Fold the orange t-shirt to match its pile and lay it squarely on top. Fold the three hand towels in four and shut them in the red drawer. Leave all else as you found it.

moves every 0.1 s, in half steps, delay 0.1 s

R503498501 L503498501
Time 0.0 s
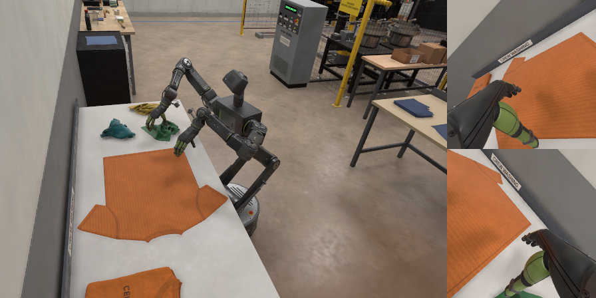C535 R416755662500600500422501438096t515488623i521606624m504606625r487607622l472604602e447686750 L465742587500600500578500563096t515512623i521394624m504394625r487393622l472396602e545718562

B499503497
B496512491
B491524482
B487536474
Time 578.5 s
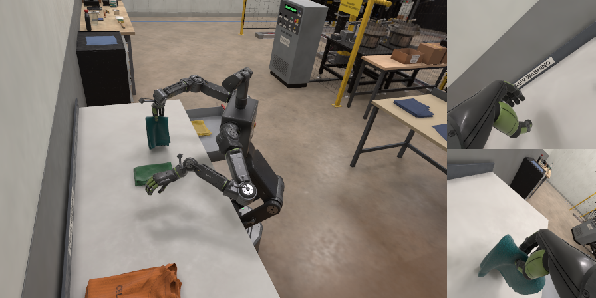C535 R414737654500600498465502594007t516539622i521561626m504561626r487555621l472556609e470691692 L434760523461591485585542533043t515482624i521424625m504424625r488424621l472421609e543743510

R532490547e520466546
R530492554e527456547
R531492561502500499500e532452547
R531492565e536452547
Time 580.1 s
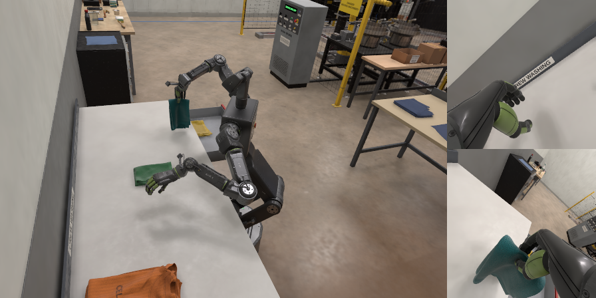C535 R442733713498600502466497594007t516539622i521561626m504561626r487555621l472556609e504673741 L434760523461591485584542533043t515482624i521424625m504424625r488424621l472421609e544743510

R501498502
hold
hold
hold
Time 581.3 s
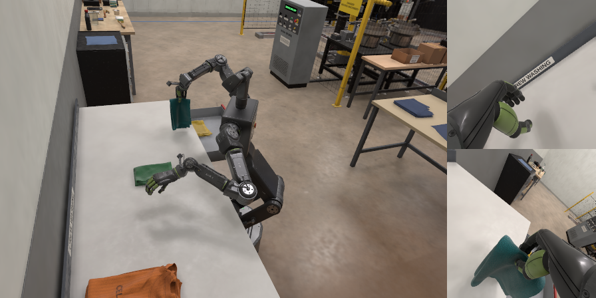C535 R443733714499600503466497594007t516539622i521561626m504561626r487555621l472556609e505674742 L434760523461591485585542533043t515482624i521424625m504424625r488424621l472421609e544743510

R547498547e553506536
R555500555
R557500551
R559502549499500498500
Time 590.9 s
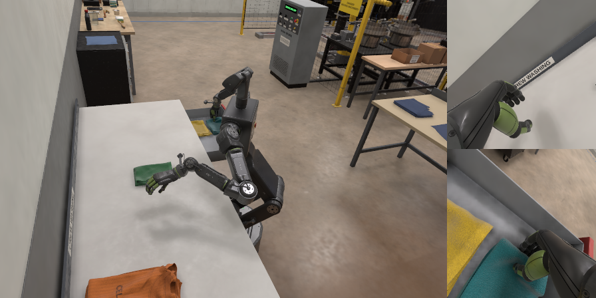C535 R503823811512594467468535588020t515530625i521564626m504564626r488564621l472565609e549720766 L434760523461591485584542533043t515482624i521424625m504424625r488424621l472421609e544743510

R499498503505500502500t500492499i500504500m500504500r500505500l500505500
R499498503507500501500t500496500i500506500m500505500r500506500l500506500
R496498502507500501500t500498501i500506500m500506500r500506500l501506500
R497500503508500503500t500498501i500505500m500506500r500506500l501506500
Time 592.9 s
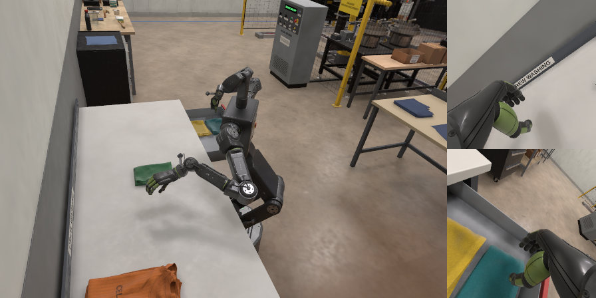C535 R503797810505599486466515593060t515509625i521584626m504584626r488585622l472587609e573716762 L435760523461591485584542533043t515482624i521424625m504424625r488424621l472421609e544743510

R497456477501500502500m500501500r500501500
R495458474
R493460470502500499500i500501500l500501500
R490460467
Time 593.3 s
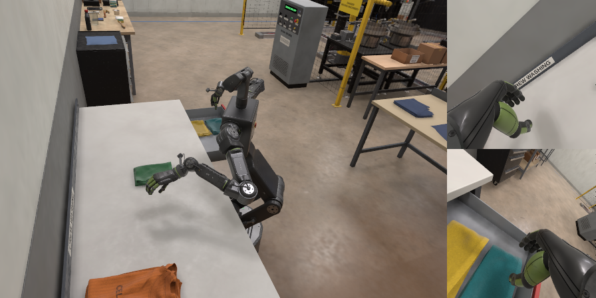C535 R502787805504599488466513593061t515509625i521585626m504585625r488586622l472587609e578716760 L435760523461591485584542533043t515482624i521424625m504424625r488424621l472421609e544743510

R487462466500500500500t500499500r500501500
R486464463
R484464459502500499500m500501500
R483464457
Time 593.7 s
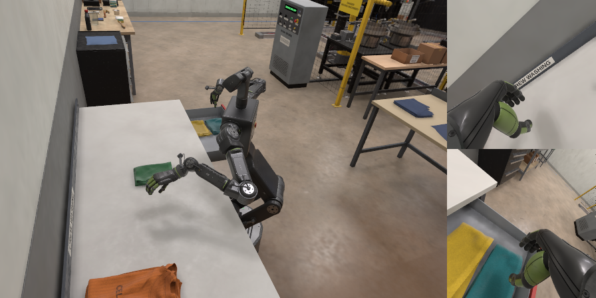C535 R501778797504599489466512593062t515508625i521586626m504585625r487586622l472588609e580715758 L435760523461591485584542533043t515482624i521424625m504424625r488424621l472421609e544743510

R481468458501500502500
R485474465
R487482475
R492492486
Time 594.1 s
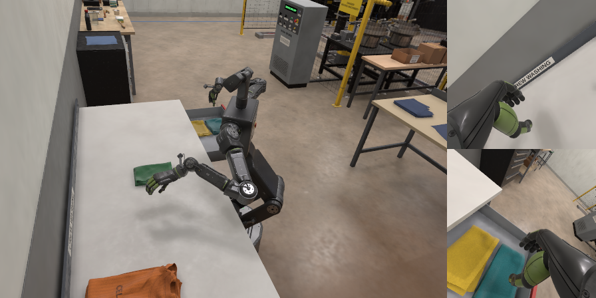C535 R498772789503599490466510594063t515508625i521586626m504586625r487586622l472588609e581715758 L435760523461591485584542533043t515482624i521424625m504424625r488424621l472421609e544743510

R496496495
hold
hold
hold
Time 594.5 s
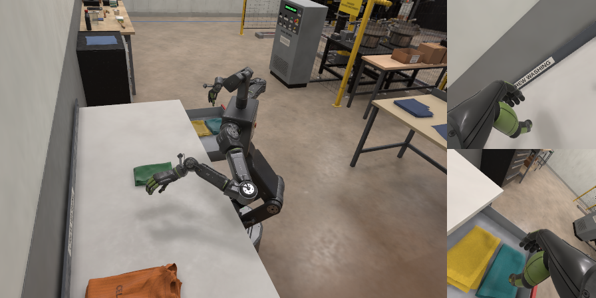C535 R497770787503599490466511594063t515508625i521586626m504586625r487586622l472588609e580715758 L435760523461591485584542533043t515482624i521424625m504424625r488424621l472421609e544743510

hold
R495500498
hold
hold
R497500499
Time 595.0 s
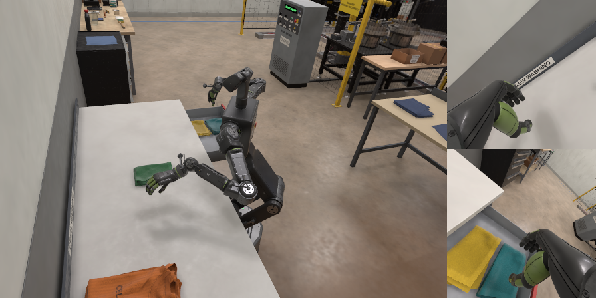C535 R497771787503599490466511594063t515508625i521586626m504586625r487586622l472588609e580715759 L435760523461591485584542533043t515482624i521424625m504424625r488424621l472421609e544743510

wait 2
B499502500
B495509502
B488520505
B482531507
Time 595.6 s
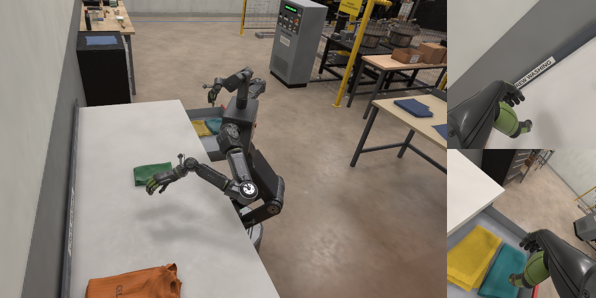C535 R496772785504599489466511593063t515508625i521586626m504586625r487586622l472588609e580715757 L435759521461591484584542533043t515482624i521424625m504424625r488424621l472421609e544743508

B476540508
B472547510
B469552511
B467555512
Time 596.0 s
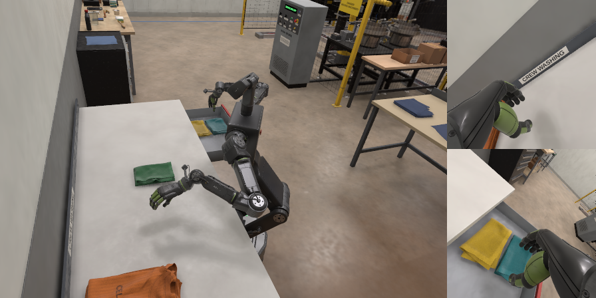C535 R499770762504599490463511592063t515508625i521586626m504586625r487586622l472588609e583715740 L445760497461591483583542536043t515482624i521424625m504424625r488424621l472421609e553743491

B467555512
B468552512
B471548511
B475541509
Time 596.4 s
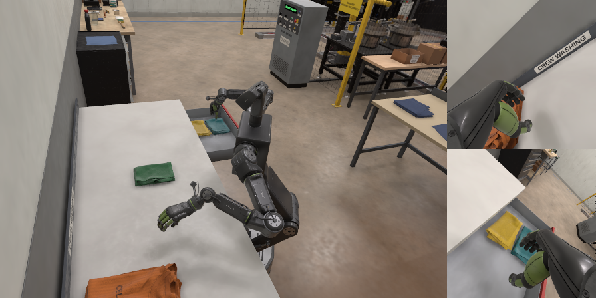C535 R502770738504599490461511591063t515508625i521586626m504586625r487586622l472588609e587715715 L457760471462591482582542538043t515482624i521424625m504424625r488424621l472421609e567743465

B480533507
B486524505
B493513503
hold
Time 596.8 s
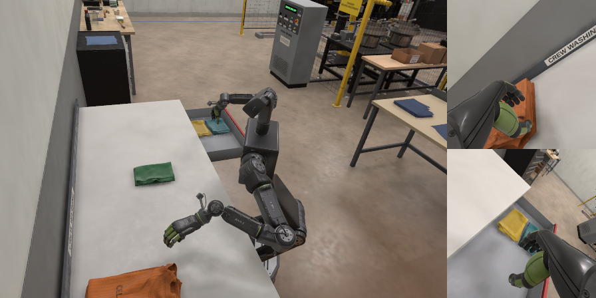C535 R506770719504599490458510590063t515508625i521586626m504586625r487586622l472588609e590715700 L467760451462591482581542540043t515482624i521424625m504424625r488424621l472421609e576743449

hold
hold
hold
hold
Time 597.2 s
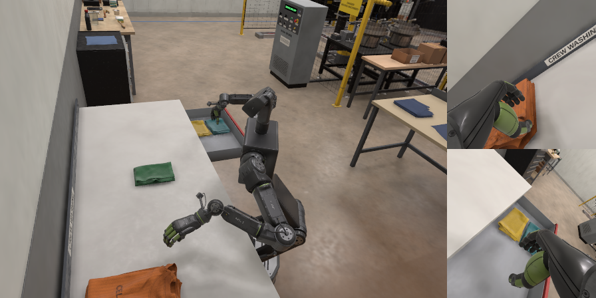C535 R505771720504599490458511590063t515508625i521586626m504586625r487586622l472588609e591715699 L466760452462591481581542540043t515482624i521424625m504424625r488424621l472421609e576743448

hold
hold
hold
hold
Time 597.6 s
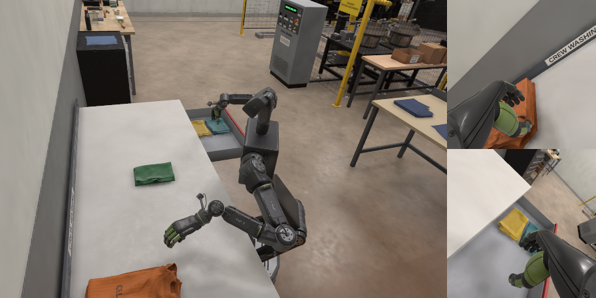C535 R506771719504599490458511590063t515508625i521586626m504586625r487586622l472588609e591715699 L467760452462591481581542540043t515482624i521424625m504424625r488424621l472421609e577743448

R488496488
R475490472
R459486457500502500500
R450484446
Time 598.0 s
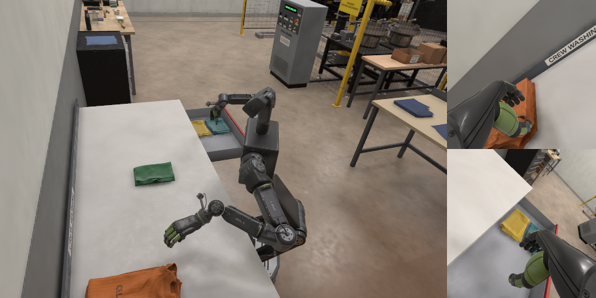C535 R503770717504599490458511590063t515508625i521586626m504586625r487586622l472588609e589715700 L467760452462591481581542540043t515482624i521424625m504424625r488424621l472421609e577743448

R446484441500502500500
R446484441500502500500
R446486441499502498500
R447486440499502498500
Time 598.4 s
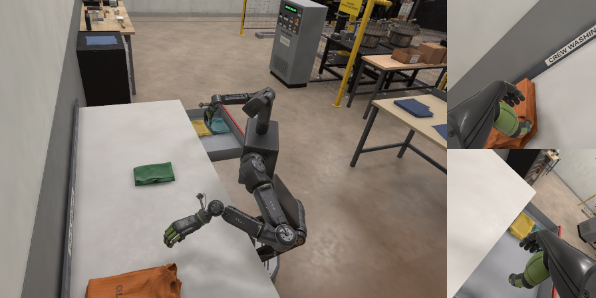C535 R491766703504599490460511591063t515508625i521586626m504586625r487586622l472588609e577715703 L467760452462591481581542540043t515482624i521424625m504424625r488424621l472421609e577743448

R447488440500504500500
R447490440
R446492441500502500500
R446494441
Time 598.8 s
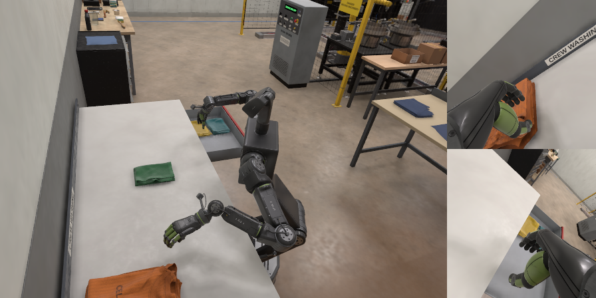C535 R480764690504599490462510592063t515508625i521586626m504586625r487586622l472588609e560714704 L467760452462591481581542540043t515482624i521424625m504424625r488424621l472421609e577743448

R447496440499502498500e420492487
R447498440e418486482
R447498440497502499500e421492480
R448500442e427500478
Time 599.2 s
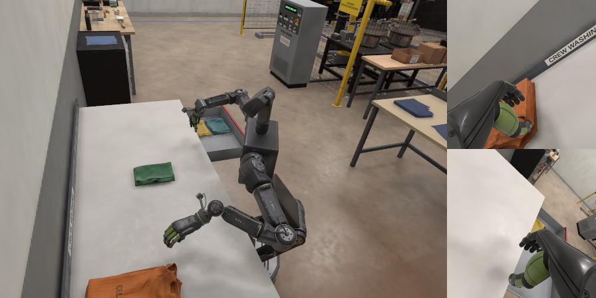C535 R469763677504599490463511592063t515508625i521586626m504586625r487586622l472588609e543712701 L466760452462591481581542540043t515482624i521424625m504424625r488424621l472421609e577743448

R447500440496500500500e430498474
R447498440496500500500
R446498441497502499500
R447498440497502499500
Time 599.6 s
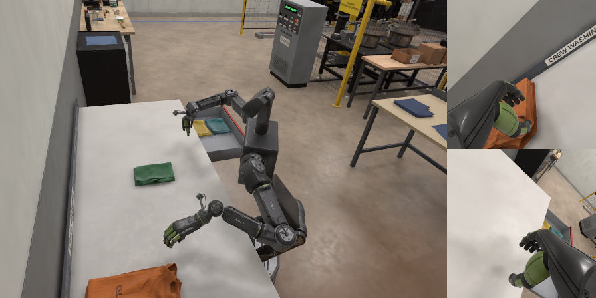C535 R458763663505599487464514592063t515508625i521586626m504586625r487586622l472588609e527712695 L466760452462591481581542540043t515482624i521424625m504424625r488424621l472421609e576743448

R447498440497500499500
R447498440496500500500
R449500439496502500500
R450500441
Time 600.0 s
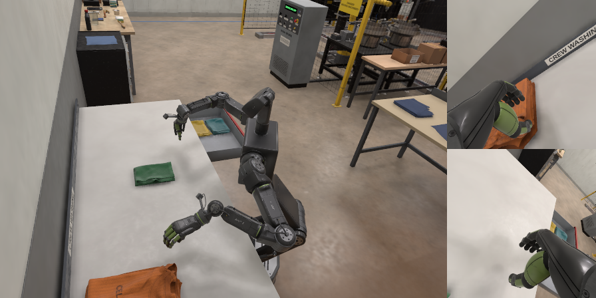C535 R447763650506599485465516592063t515508625i521586626m504586625r487586622l472588609e512712686 L466760452462591481581542540043t515482624i521424625m504424625r488424621l472421609e576743448

R451500443497500499500e449494448
R450498441496500500500
R453498442
R453502442497502499500t500499500i500501500r500501500l500501500
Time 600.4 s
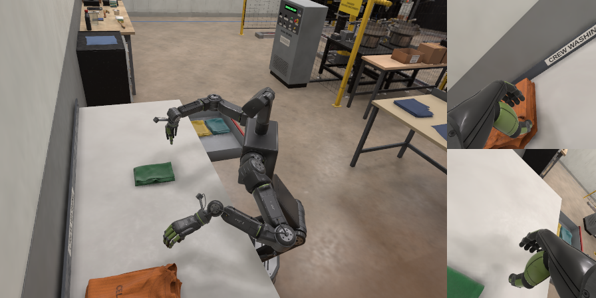C535 R436763637507598482466519592063t515508625i521586626m504586625r487586622l472588609e501712674 L466760452462591481581542540043t515482624i521424625m504424625r488424621l472421609e576743448

R453504442496502500500
R455510443496500500500m500501500
R455518443496500500500
R455524443496500500500t500499500i500501500
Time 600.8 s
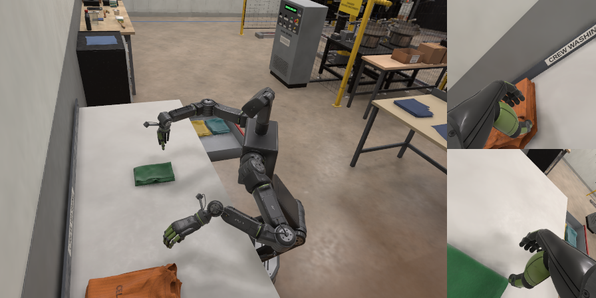C535 R426765623508598480467522592064t515507625i521586626m504587625r487587622l472589609e492713660 L466760451462591481581542540043t515482624i521424625m504424625r488424621l472421609e576743448

R457528442496500500500
R460530443496500500500e477508423
R468524453496500500500
R478514470496500502500
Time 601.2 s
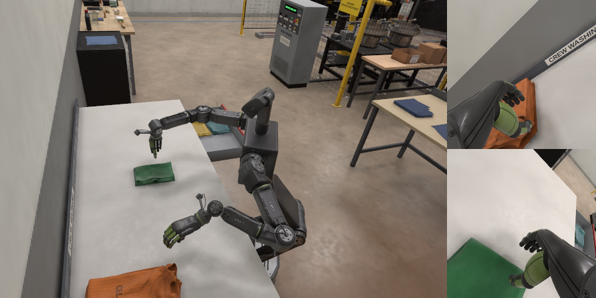C535 R416772610510597477467525591065t515507625i521587626m504587625r487587622l472589609e486716643 L466760451462591481581542540043t515482624i521424625m504424625r488424621l472421609e576743448

R489508485
hold
hold
hold
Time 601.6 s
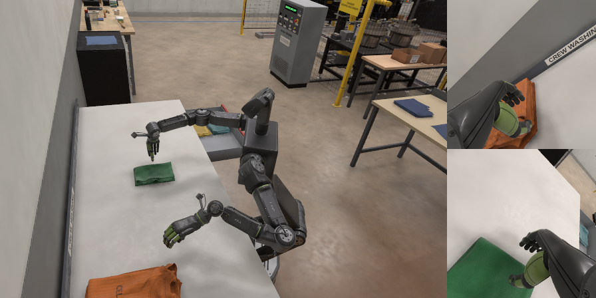C535 R414774607509596475467526591065t515507625i521587626m504587625r487587622l472589609e484717636 L466760452462591481581542540043t515482624i521424625m504424625r488424621l472421609e576743448

hold
hold
R505496502
hold
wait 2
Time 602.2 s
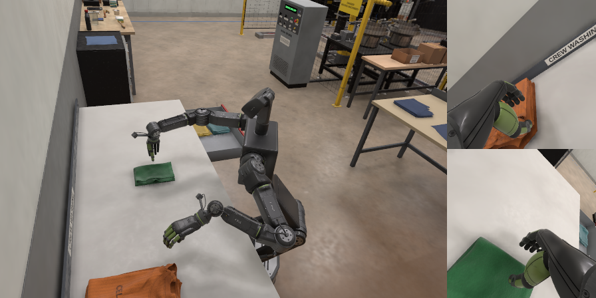C535 R415773607509597475467526591065t515507625i521587626m504587625r487587622l472589609e485717637 L466760452462591481581542540043t515482624i521424625m504424625r488424621l472421609e576743448

R504502498
R504508494
R503516488
R502520486
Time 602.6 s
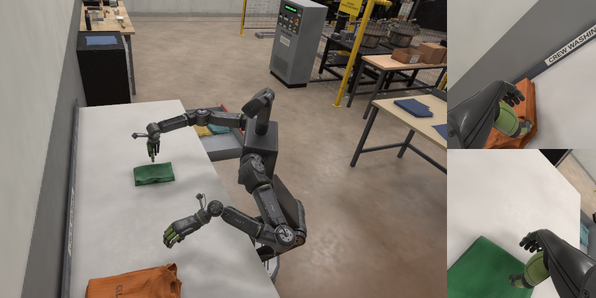C535 R415775606509597475467526591065t515507625i521587626m504587625r487587622l472589609e485718637 L466760452462591481581542540043t515482624i521424625m504424625r488424621l472421609e576743448

R502522486
R502522490
R502524495
R503524497
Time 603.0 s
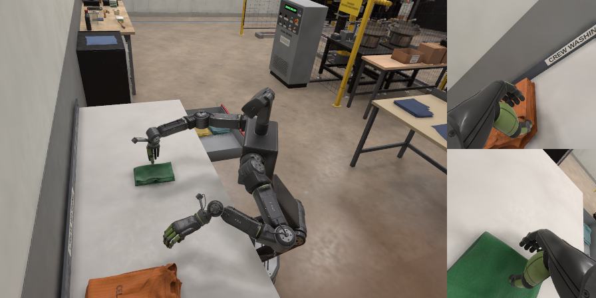C535 R415780603509597475467526591065t515507625i521587626m504587625r487587622l472589609e484720634 L466760451462591481581542540043t515482624i521424625m504424625r488424621l472421609e576743448

R502524499
R503524501
R503526501
R503524501
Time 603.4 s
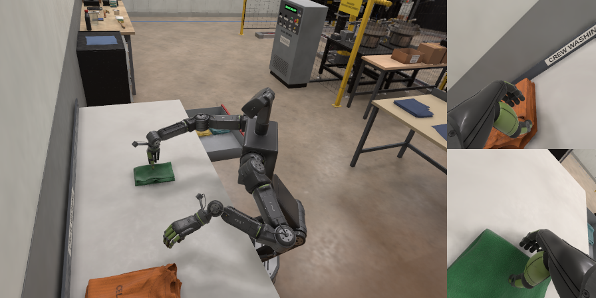C535 R415786603509596475467526591065t515507625i521587626m504587625r487587622l472589609e484724633 L466760452462591481581542540043t515482624i521424625m504424625r488424621l472421609e576743448

R501520502
R501514502
hold
hold
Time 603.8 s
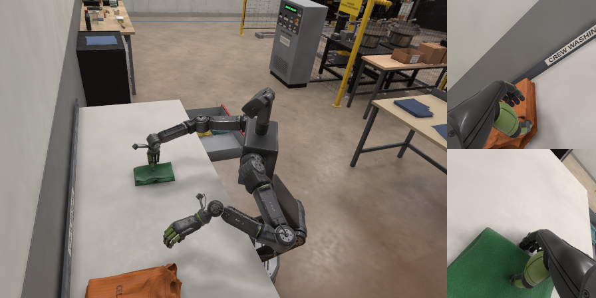C535 R415789603508597476467526591065t515507625i521586625m504587625r487587622l472589609e485726632 L466760452462591481581542540043t515482624i521424625m504424625r488424621l472421609e576743448

R503506501
Ri500502500
Rt500502500i500499500m500498500r500498500l500498500
Rt500504500i500498500r500494500l500494500
R504506498495500498500t501510500i500494500m500497500
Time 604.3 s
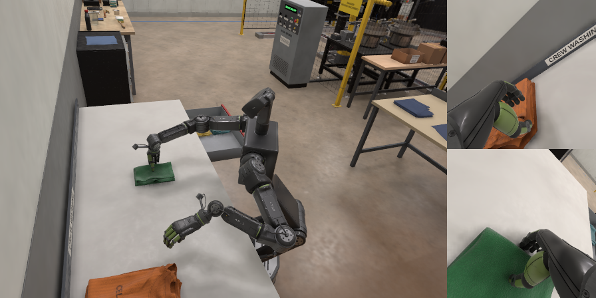C535 R415789603508597476467525591064t515507625i521586625m504586625r487586622l472587610e485726632 L466760452462591481581542540043t515482624i521424625m504424625r488424621l472421609e576743448

R505506496494500496500t501517499i500490500m500495500r500495500l500496499
R507506495494500496500t501515498m500494499r500496500l500498499
R505504496494500496500t501516497i500489499m500492499r500493500l500494500
R505504496495500498500t499496500i500499500m500495500r500497500l500498500
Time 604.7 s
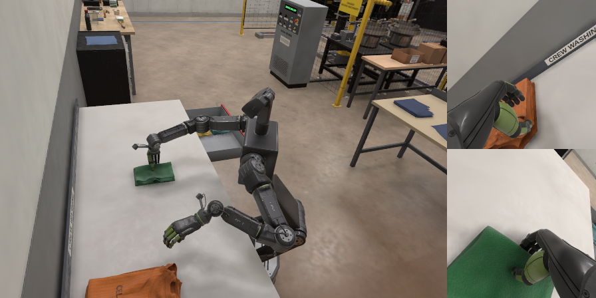C535 R415790602509596474468528590040t516523624i521576625m504580625r488579622l472581609e485726632 L466760452462591481581542540043t515482624i521424625m504424625r488424621l472421609e576743448

R505502496495500498500t499499501i500499500m500500501r500494500l500495500
R504500498495500498500t500503500i500498500m500500501r500495500l500495500
R504502498495500498500t500510499i500495500m500499500
R505502496t501512497i500493499m500497499r500497500l500497500
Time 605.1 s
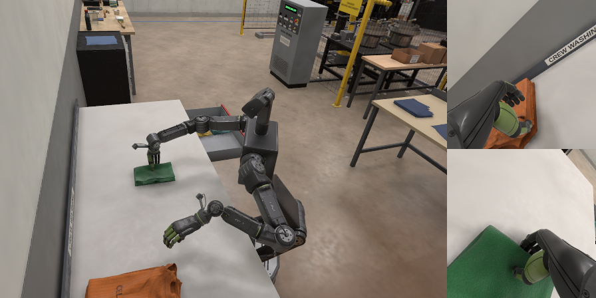C535 R415790602510595471468531590036t515524624i521573625m504577625r488573622l472575609e485727632 L466760452462591481581542540043t515482624i521424625m504424625r488424621l472421609e576743448

R505502496496500500500t501515496i500491498m500495499r500497500l500497500
R504500498495500498500r500497500l500497500
R503500501495500498500t501511497i500493499m500496500r500497500
R504500498t501510497i500492499m500497500r500497500l500498500
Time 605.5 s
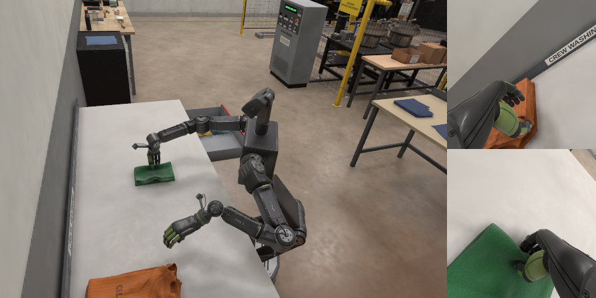C535 R416790600512594468469534588019t516536621i521567624m504572624r488569622l472571609e485727632 L466760451462591481581542540043t515482624i521424625m504424625r488424621l472421609e576743448

R504500498496500500500m500497500l500498500
R503498497t500509497i500492498m500497499r500497500l500497500
R503500497496500500500t500509498i500492498m500497500
R503500497495500498500m500497500r500498500l500498500
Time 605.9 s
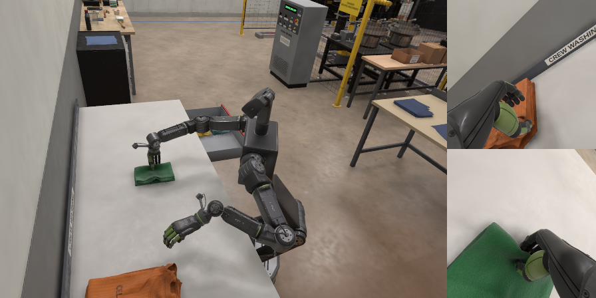C535 R416790600512593465469537588014t516538621i521566625m504569624r488566622l472568609e485727633 L466760452462591481581542540043t515482624i521424625m504424625r488424621l472421609e576743448

R503500497t500509498i500491498
R505500496497498499500t500509497m500496499r500498500l500498500
R505500496496498500500t500510497i499490498r500497500l500498500
R505502496495500498500l500498500
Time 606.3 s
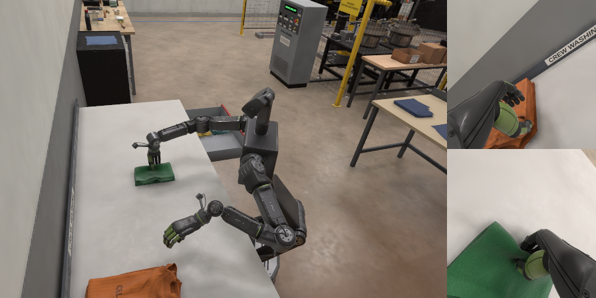C535 R416790599513592463469539586012t517539621i521565625m504568624r488565622l472566609e485727633 L466760452462591481581542540043t515482624i521424625m504424625r488424621l472421609e576743448

R504502494i499490497m500497499
R504500494497500499500t500510497i500489497m500496499r500498499l500498500
hold
R502502499
